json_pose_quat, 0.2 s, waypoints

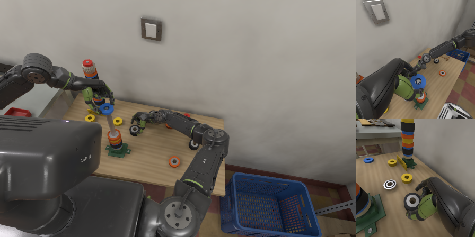R 517 11 34, -30 40 -86, 80 60 0, 43, tips 15 8 124, 15 88 126, 6 44 74, -10 40 66, -21 39 60. L 393 71 335, -26 -43 -87, -86 50 1, 26, tips 15 -18 124, 15 -73 125, 7 -45 63, -10 -43 56, -22 -42 51. Base. Camera -17 -174 868, 61 -3 -79, 11 -99 13
{"right": {"position": [0.517, 0.011, 0.034], "rotation": [0.233, -0.429, -0.865, -0.115], "gripper": 0.043, "thumb": [0.015, 0.008, 0.124], "index": [0.015, 0.088, 0.126], "middle": [0.006, 0.044, 0.074], "ring": [-0.010, 0.040, 0.066], "little": [-0.021, 0.039, 0.060]}, "left": {"position": [0.393, 0.071, 0.335], "rotation": [0.226, 0.481, -0.837, 0.127], "gripper": 0.026, "thumb": [0.015, -0.018, 0.124], "index": [0.015, -0.073, 0.125], "middle": [0.007, -0.045, 0.063], "ring": [-0.010, -0.043, 0.056], "little": [-0.022, -0.042, 0.051]}, "base": [0.000, 0.000, 0.000]}

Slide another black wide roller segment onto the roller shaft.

{"right": {"position": [0.517, 0.011, 0.023], "rotation": [0.233, -0.429, -0.865, -0.116], "gripper": 0.037, "thumb": [0.015, 0.012, 0.124], "index": [0.015, 0.084, 0.126]}, "left": {"position": [0.393, 0.071, 0.306], "gripper": 0.011, "thumb": [0.017, -0.033, 0.121], "index": [0.017, -0.058, 0.122], "middle": [0.007, -0.045, 0.062], "ring": [-0.010, -0.044, 0.055], "little": [-0.021, -0.042, 0.051]}}
